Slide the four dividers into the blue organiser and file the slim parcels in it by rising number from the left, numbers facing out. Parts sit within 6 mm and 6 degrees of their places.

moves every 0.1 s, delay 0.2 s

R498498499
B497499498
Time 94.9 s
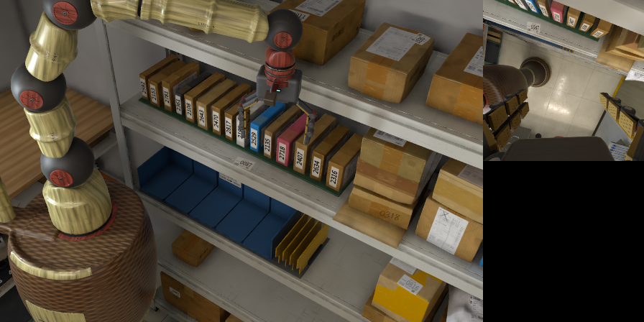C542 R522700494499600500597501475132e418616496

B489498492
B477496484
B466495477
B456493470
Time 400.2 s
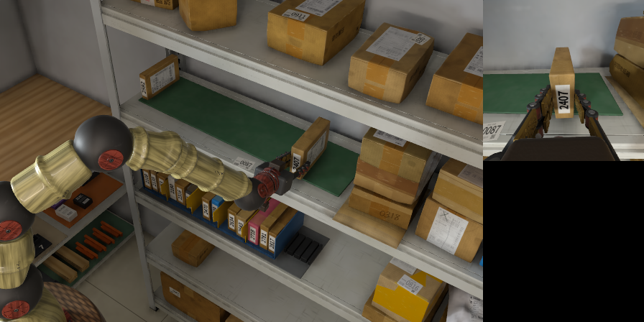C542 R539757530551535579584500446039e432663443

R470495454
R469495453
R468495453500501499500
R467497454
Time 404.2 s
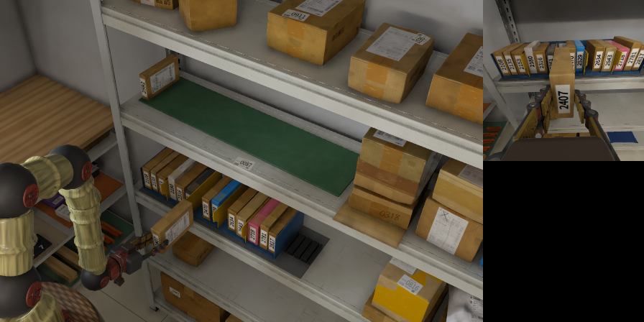C542 R433848539553535577582500443039e397720489

hold
R506499506
R512500513
R513500518
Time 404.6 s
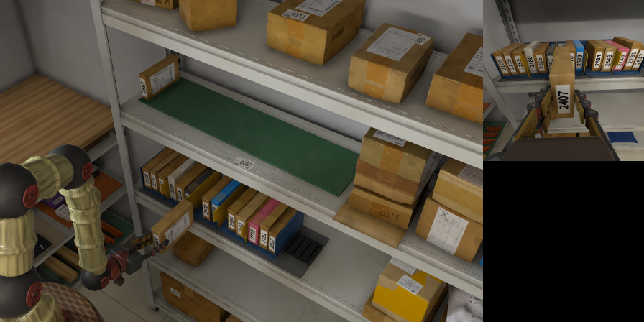C542 R434848540553535577582500443039e398720489

R509499519501499500500
R506497518501498500500
R506497517
R509498519
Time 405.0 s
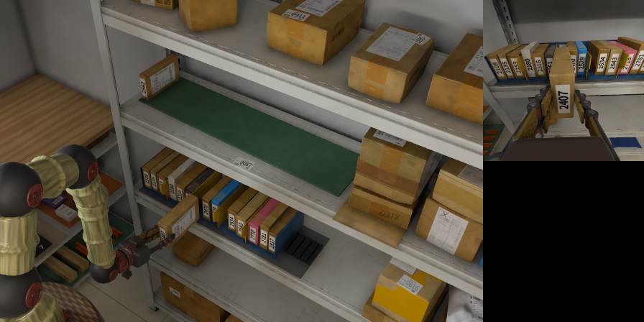C542 R438849548552535578583500444039e401720490

R514499522
R518501525
R521502528
R521502529500501500500
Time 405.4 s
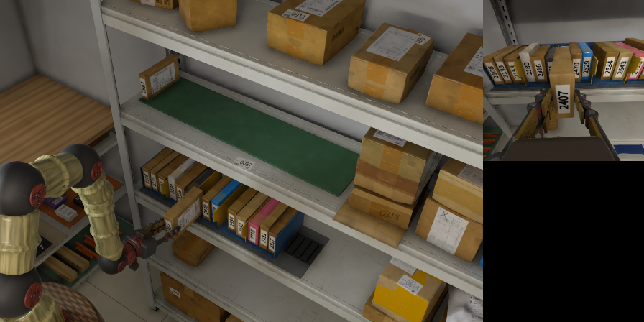C542 R444850558552535578583500445039e404722492

R520502528
R517502524
R513503517500501500510
R507501509500501500506
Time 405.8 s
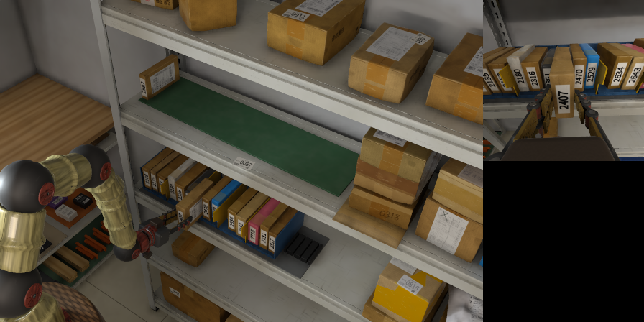C542 R453852571553535577583500444039e407725495

R502500501500500500500
R500500498
hold
hold
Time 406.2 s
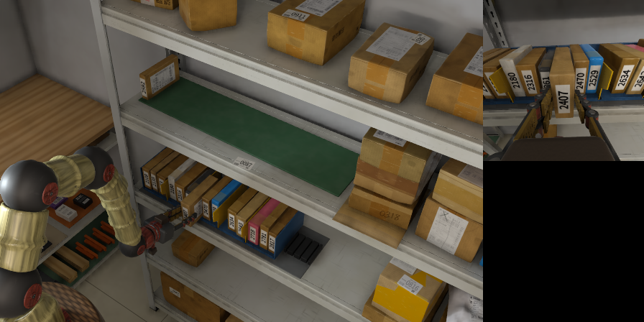C542 R454853573553535577582500443047e408727496

R499497497
R494498490
R489498483
R489498478
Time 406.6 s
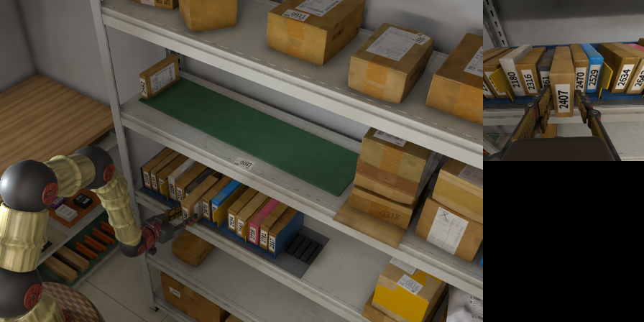C542 R453853571553535577582500443045e408726495

R493497480
R497498487
hold
hold
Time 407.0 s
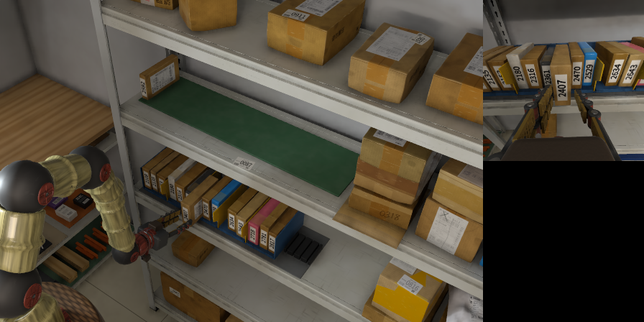C542 R450852564553535577583500444045e406725494

R500499499500500500460
R500498498500500500460
R500498498500500500460
hold
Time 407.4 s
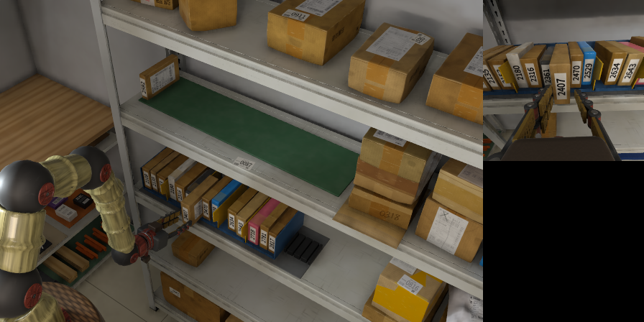C542 R450853564553535577583500444045e406725494

R501498499500500500460
R501498499501500500463
R500498499
hold
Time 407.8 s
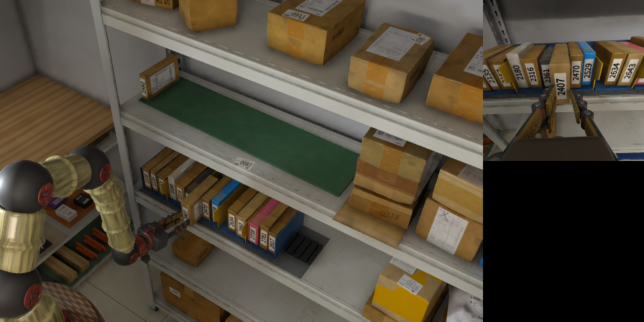C542 R450852564553535577582500443015e407725494

hold
hold
hold
hold
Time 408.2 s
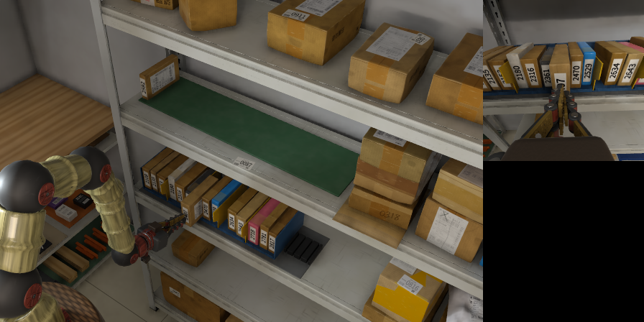C542 R450852564553535577583500444000e406725494

hold
hold
R500498498
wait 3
R505498504
R510498511
